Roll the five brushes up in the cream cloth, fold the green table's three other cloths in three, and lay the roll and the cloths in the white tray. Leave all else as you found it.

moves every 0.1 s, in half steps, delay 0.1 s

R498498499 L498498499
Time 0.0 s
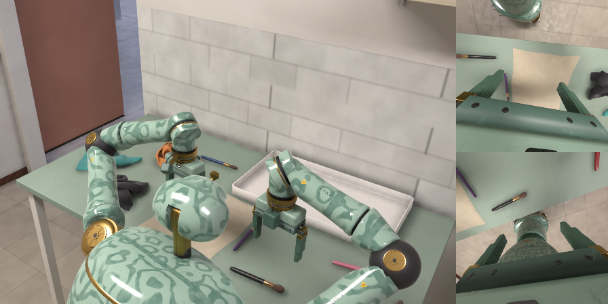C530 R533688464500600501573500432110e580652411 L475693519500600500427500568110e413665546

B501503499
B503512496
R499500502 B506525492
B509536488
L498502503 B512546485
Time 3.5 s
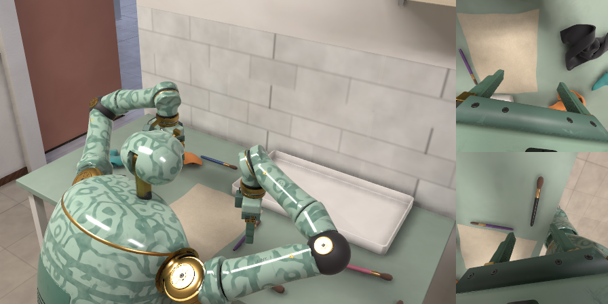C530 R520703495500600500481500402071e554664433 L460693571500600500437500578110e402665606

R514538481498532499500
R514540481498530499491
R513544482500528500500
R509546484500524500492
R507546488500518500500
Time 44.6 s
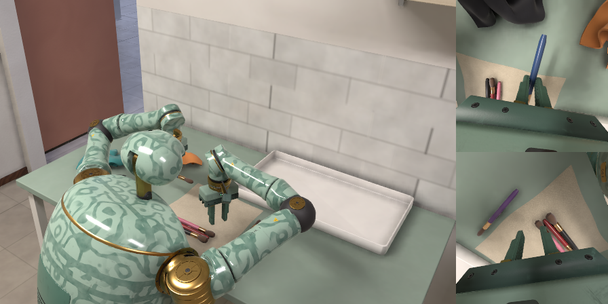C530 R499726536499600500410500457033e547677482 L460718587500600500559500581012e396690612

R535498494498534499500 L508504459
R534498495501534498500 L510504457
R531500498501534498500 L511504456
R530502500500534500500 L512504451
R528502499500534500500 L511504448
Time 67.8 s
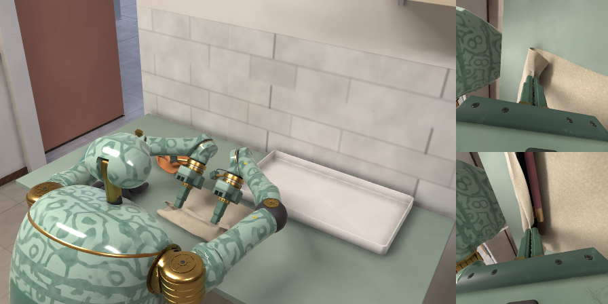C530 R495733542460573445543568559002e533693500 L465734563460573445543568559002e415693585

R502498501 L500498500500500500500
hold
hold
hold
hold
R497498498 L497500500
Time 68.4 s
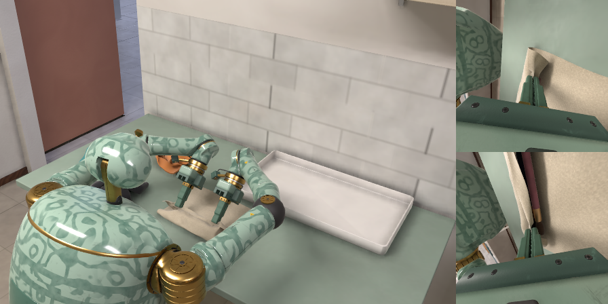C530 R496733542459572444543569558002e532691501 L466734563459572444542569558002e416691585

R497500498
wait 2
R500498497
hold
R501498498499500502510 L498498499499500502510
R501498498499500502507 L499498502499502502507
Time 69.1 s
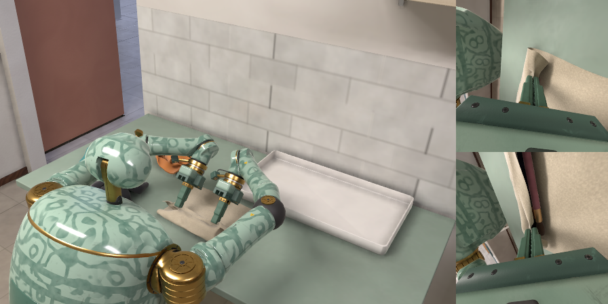C530 R495733542459572444543569558002e532692501 L466734563459572444542569558002e416691585

R502496501500500500506 L502494504500502500506
R503492502 L504490505501500498500
R507486508502500497519 L507486508505500496519
R509480514508500493500 L510480513508500493500
R511474518514502491508 L514470515513498490508
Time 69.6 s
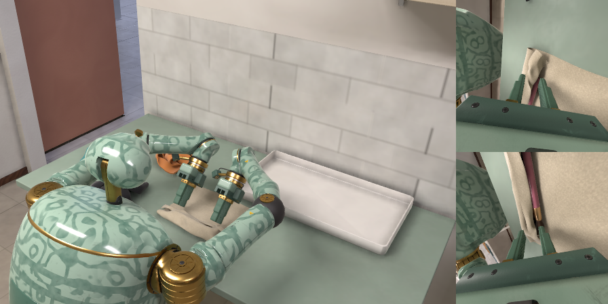C530 R497731543459572444543569558028e531690502 L467732565459573445543569559028e417689584

R510466520524504488500 L515460516519496482500
R510468517531504486510 L515464514524496475510
R503482512534504485500 L511480508523496472500
R497494508532504487510 L507494500523498472510
R490500503534502488500 L504500491523498472500
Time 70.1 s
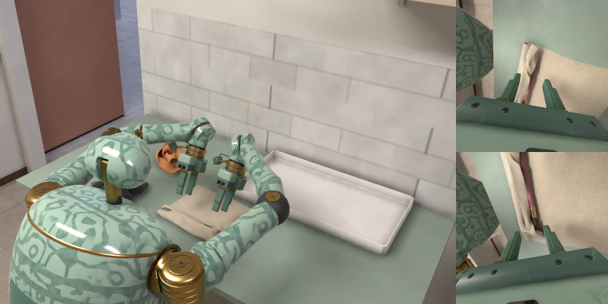C530 R499725548467587464551549571046e534686498 L471725569476587458552549570046e412685586

R482500497535502486510e530516467 L500500483522498471510
R477500490534504488500 L498500476520498473500
R469500484533502490510 L495500466520496473509
R464500478533502490500 L492500457522496471500
R465498476530502490504 L491498458519498474505
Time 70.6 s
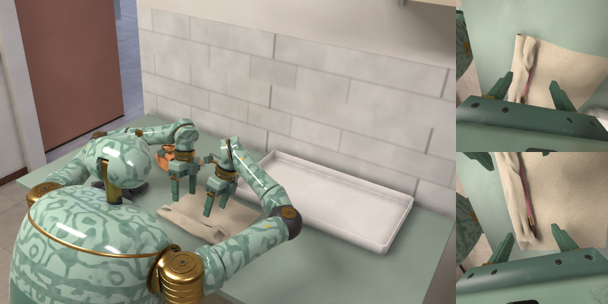C530 R494725547477597494557518580076e542692489 L471725564501597477559518579075e401691591

R471498478520502493500 L491498466512500481500
R481500486512502497500 L492500477506500489500
hold
hold
hold
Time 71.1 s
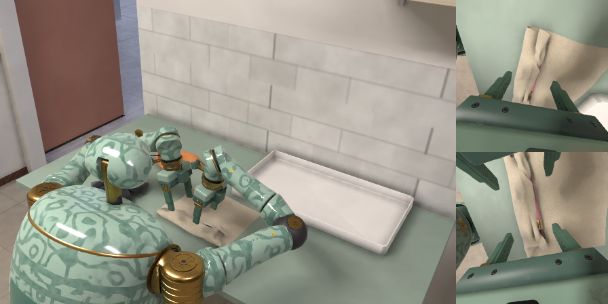C530 R488725543483598512559500581080e544695486 L469725556517598487559500581080e397695592

hold
R493506490 L493506490
R484514481500498500504 L486514479503500500504
R479520474 L480520470
R478526469 L478526466
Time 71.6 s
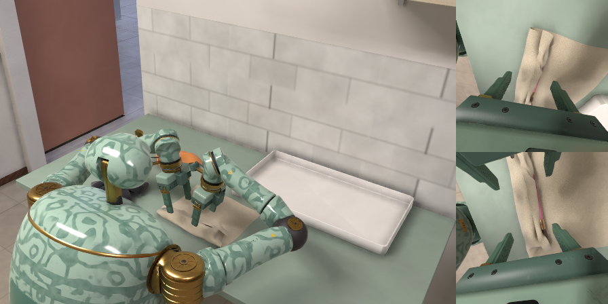C530 R486727541483598512559500581084e545696486 L468727554517598488559500581084e397696592

R482526474 L482526474
R488524483 L488524483
R493520492 L492520491
R496518495 L496518495
R498512496 L500512497
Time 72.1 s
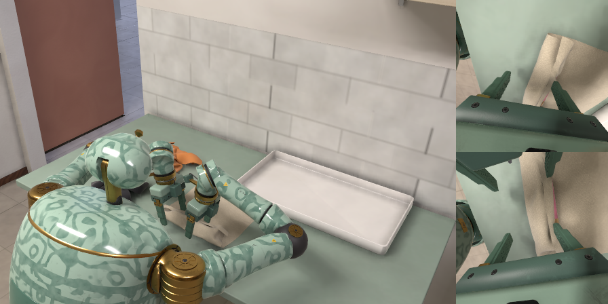C530 R482733536483598512559500581084e545702484 L464733549517598488559500581084e395701592

R500506497 L498506499
hold
hold
hold
hold
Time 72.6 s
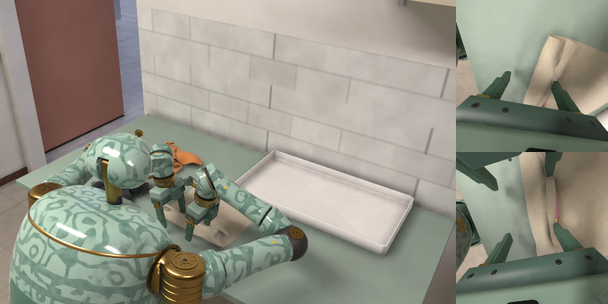C530 R482735535483598512558500581084e545703484 L463735548517598488559500581084e395703592

hold
R498500499
L501500498
R498502499
L500502497
hold
R499500502 L498500499
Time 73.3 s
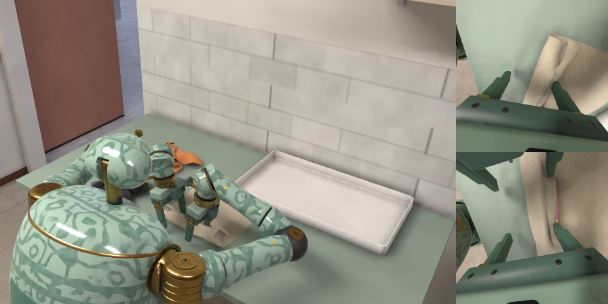C530 R482736535483598512558501581084e545703484 L464736548517598488559500581084e395703592

R499502502
R500502503 L502500501
R502500504 L504500505
R504500505 L505500506
R505500506 L505500506
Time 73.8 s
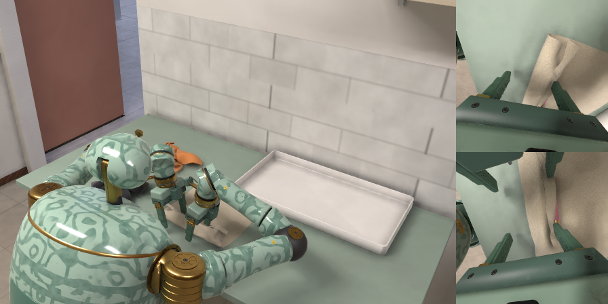C530 R482736536483598512558501581084e545703484 L464736549517598488559500581084e395703592

R505500506 L504500505
R505500506 L504500505
R504502508 L505500506
R504502508 L507500508
R505500506 L505500506
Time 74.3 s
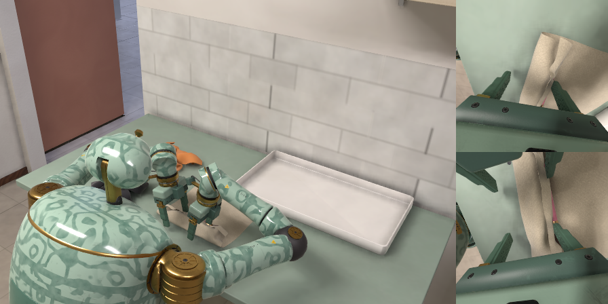C530 R484737539483598512558501581084e545703484 L466736551517598488559500581084e395703592

R505500506 L504500505
R505502506 L505500506
R504500505 L505502506
R504500505 L505502506
R504500508 L505500506
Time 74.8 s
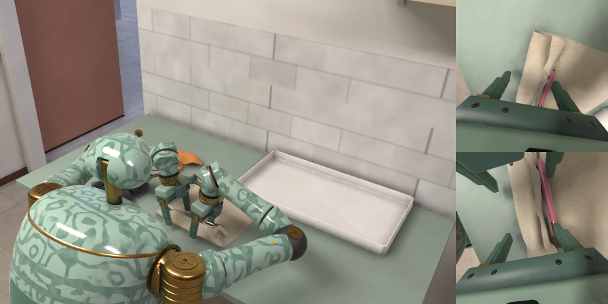C530 R485737540483598512558500581084e545703485 L467737553517598488559500581084e396703592

R504500508 L505500506
R505502506 L505500506
R504502505 L505500506
R504500505 L504500505
R502500504 L502500504
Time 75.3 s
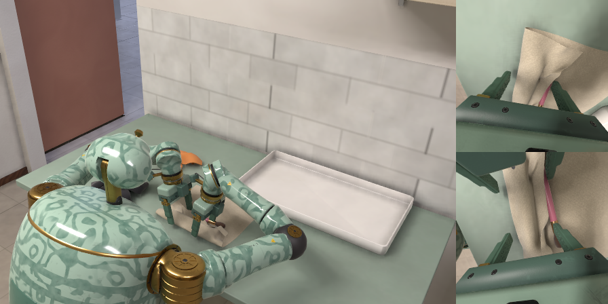C530 R487737543483598512558500581084e545703485 L469737555517598488559500581084e396702592

R502500501 L502500501
hold
hold
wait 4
L498498499
R498492499 L498490499
